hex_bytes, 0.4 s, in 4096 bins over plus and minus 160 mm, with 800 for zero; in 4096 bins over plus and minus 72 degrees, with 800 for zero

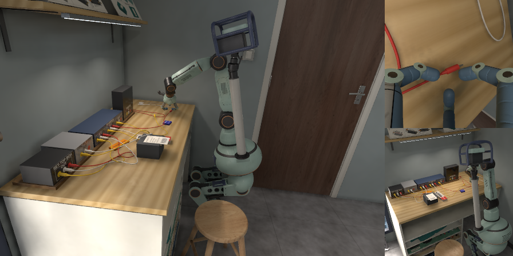R -131 532 1620, -3 83 56, 84 -28 46, 32, tips 0 -24 133, 22 12 133, -21 12 133. Base. Camera 569, 3 39 92, 100 -7 0

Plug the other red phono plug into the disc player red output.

80580F8158027F8804C51800800800800800800800800800800800800
